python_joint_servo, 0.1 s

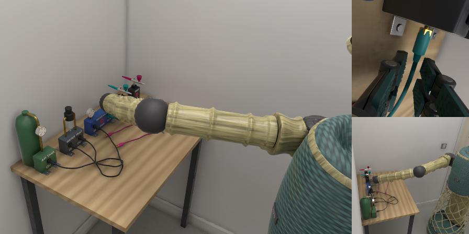R joints 94 -5 -59 71 7 -43 5, 759 -740 895, -30 -77 -57, -21 -53 82, 20. Torso joints 675. Base. Camera 478 685 1856, 4 -82 -57, -99 -11 9
arm.servo_j([1.641, -0.095, -1.024, 1.246, 0.121, -0.757, 0.092])
arm.gripper.move(0.020)
torso.move(0.675)
base.move(0.000, 0.000, 0.000)

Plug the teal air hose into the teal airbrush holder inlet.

arm.servo_j([1.642, -0.094, -1.024, 1.245, 0.121, -0.757, 0.091])
arm.gripper.move(0.000)
